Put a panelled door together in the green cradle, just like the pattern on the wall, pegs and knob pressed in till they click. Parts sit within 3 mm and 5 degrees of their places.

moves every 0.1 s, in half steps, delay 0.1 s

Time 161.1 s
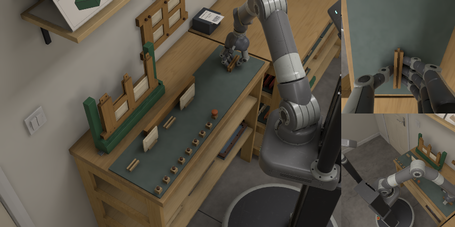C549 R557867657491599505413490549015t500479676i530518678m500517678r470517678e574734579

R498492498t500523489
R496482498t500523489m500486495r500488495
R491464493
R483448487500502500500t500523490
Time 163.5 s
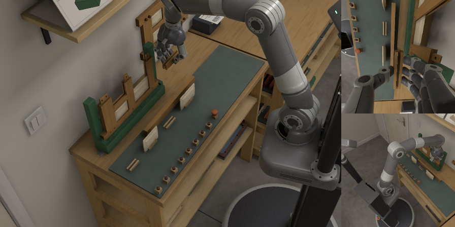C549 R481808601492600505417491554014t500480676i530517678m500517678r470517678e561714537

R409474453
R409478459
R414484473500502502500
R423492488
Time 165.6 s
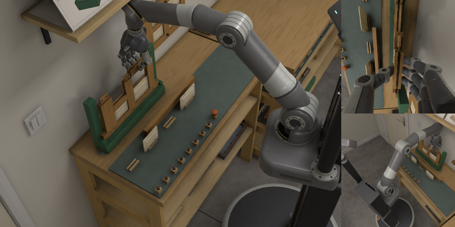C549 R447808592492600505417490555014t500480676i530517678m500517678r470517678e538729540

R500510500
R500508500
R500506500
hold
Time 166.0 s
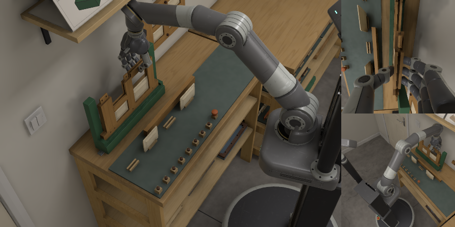C549 R447810592492600505417490555014t500480676i530517678m500517678r470517678e538729540

hold
hold
R502512500
R502526500
R500544500
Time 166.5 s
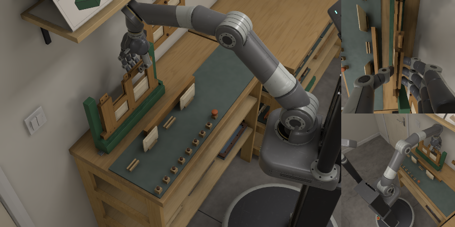C549 R447812592492600505417490555014t500480676i530517678m500517678r470517678e538729540

R498556500
R500562500
R500556500
R502542498
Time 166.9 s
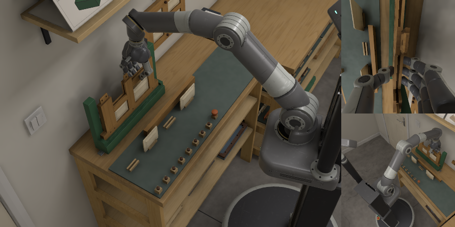C549 R447825592492600505417491555014t500480676i530517678m500517678r470517678e536732541

R500528500
R500516500
R500510500t500517493i500491497m500490497r500491497
Rt500506498i500497499m500496499r500497499
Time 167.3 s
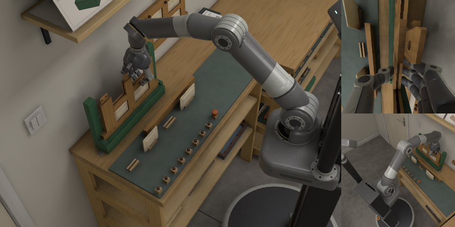C549 R447830592492600505417490555014t500480676i530517678m500517678r470517678e535732542

Rt500499500i500501500m500501500r500501500
R500502500t500498500i500502500m500502500r500502500
Rt500497500i500503500m500503500r500503500
Rt500496500i500504500m500504500r500504500
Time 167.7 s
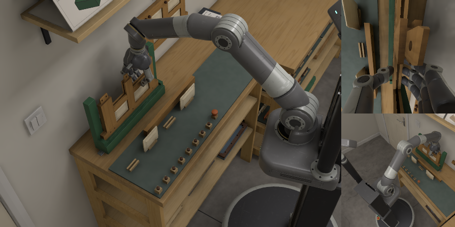C549 R447831592492600505417490555019t500477676i530520678m500519679r470519678e535732542

Rt500494500i500505500m500506500r500506500
Rt500497500
hold
hold
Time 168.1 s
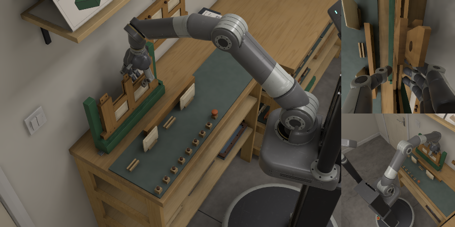C549 R447831592492600505417490555029t500473676i530524678m500525679r470525678e535732542

hold
Rm500500499
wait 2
R500494500
R502484498
R506470496
R513456493t500505500i500496500m500496500r500496500
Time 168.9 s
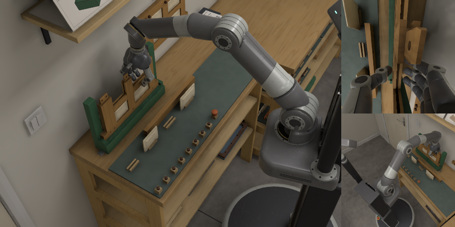C549 R447828592492600505417490555029t500473676i530525678m500525678r470525678e536731541

R527446486t500504499i500498499m500499500r500498499
R540442475t500511496i500494498m500495498r500494498
R555448458t500502499i500499500m500499500r500498500
R565456445t500507498i500496499m500496499r500496499
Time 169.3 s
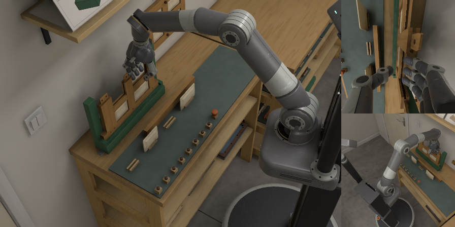C549 R454817587491599505417490555019t500479674i530521677m500522677r470521677e546722536

R563468435t500497502i500500501m500500501r500500501
R556480424t500501500i500499500r500499500
R543496415t500496502i500501501m500500501r500501501
R531510410
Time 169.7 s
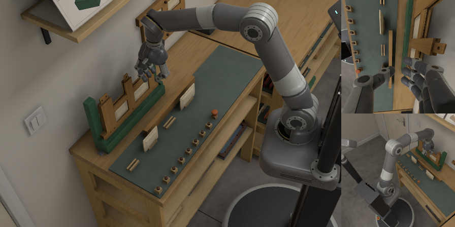C549 R467811572491599506417489555018t500480675i530520678m500521678r470520678e560712527

R517524407
R505534410
R491546415
R480556422
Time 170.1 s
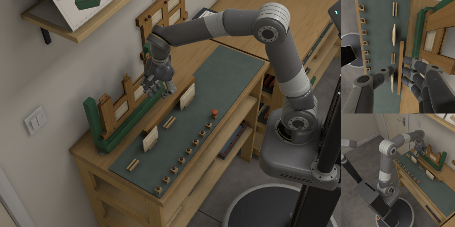C549 R470817553491599506417490555019t500478676i530520678m500520678r470521678e563710521

R471566434
R464570445
R463570461
R468566475
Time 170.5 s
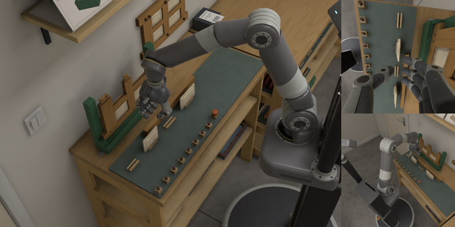C549 R464831539492600505417491555019t500477676i530520678m500520678r470521678e552715519

R477556488
R484544497
R492528501
R498516502
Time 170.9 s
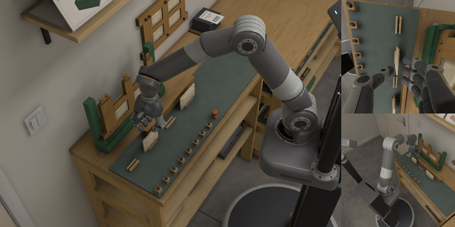C549 R459843536492600505417491555019t500477676i530520678m500520678r470521678e545719519

hold
R502502500
hold
hold
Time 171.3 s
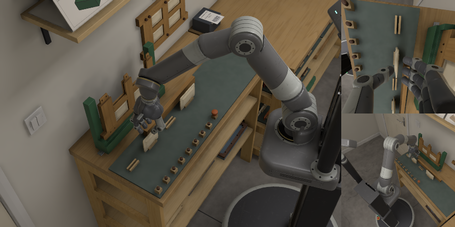C549 R459844536492600505417490555019t500477676i530520678m500520678r470521678e545719520

R500506502
R500512502
R500524502
R498532502
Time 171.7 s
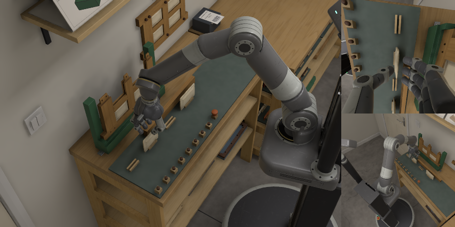C549 R459846536492600505417490555019t500477676i530520678m500520678r470521678e543720520

R500532500
R500526500
R500518500
R500508500
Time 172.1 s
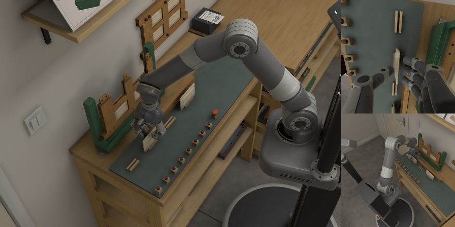C549 R459853537492600505417490555019t500477676i530520678m500520678r470521678e540722520

R500502500
hold
Rt500504500i500496500m500496500r500495500
Rt500505500i500495500m500495500
Rt500505500i500495500m500495500r500495500
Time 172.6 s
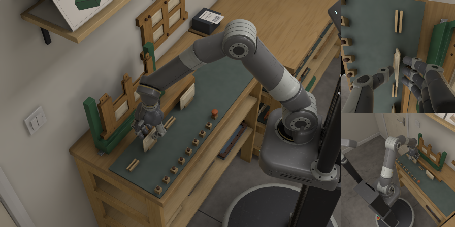C549 R459854537492600505417490555016t500479676i530519678m500519678r470519678e540722520

Rt500505500i500495500m500495500r500494500
Rt500505500i500495500m500495500r500495500
Rt500505500i500495500m500495500r500494500
Rt500505500i500495500m500495500r500494500
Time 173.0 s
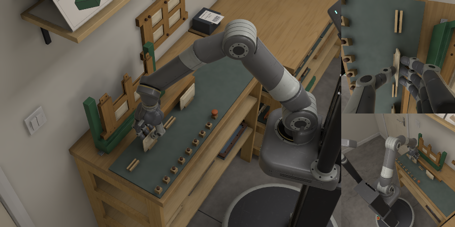C549 R459853537492600505417490555005t500485676i530513678m500513678r470512678e540722520

Rt500501500i500498500m500495500r500498500
Rt500505498i500497499m500498499r500497499
Rt500514494i500494497m500494497r500493497
Rt500522489i500489495m500490495r500489495
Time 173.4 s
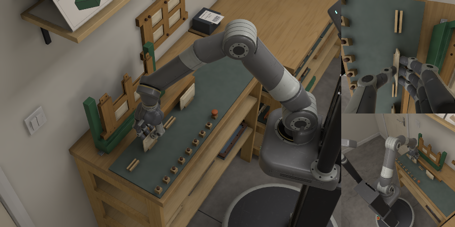C549 R459853537492600505417490555001t500486676i530511678m500510678r470510679e540722520

Rt500523488i500489495m500489495r500488494
Rt500523488i500488495m500488495r500487494
R500494500
R500486500
R498470502
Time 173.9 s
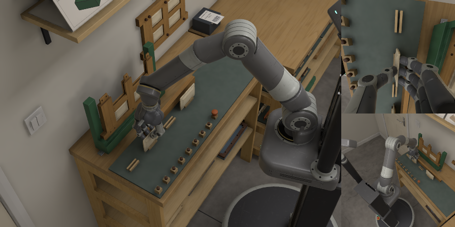C549 R459853537492600505417490555000t500487676i530510678m500510678r470509678e541722520

R498452504
R493432508
R489418511
R481408517
